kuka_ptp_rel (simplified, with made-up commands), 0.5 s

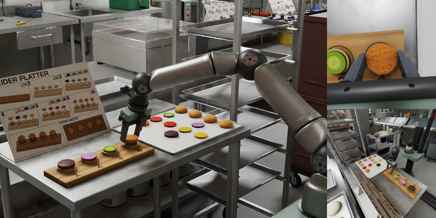R joints 8 50 47 72 129 -57 44, 715 187 62, 34 1 -94, 2 -100 0, 55. Torso joints 459. Camera -555 1243 725, 68 -66 -32, -69 -72 0

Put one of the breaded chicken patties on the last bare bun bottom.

PTP_REL {A1 -0.50, A2 0.31, A3 -0.37, A4 0.67, A5 -0.53, A6 0.76, A7 1.07}
GRIP(53.3)
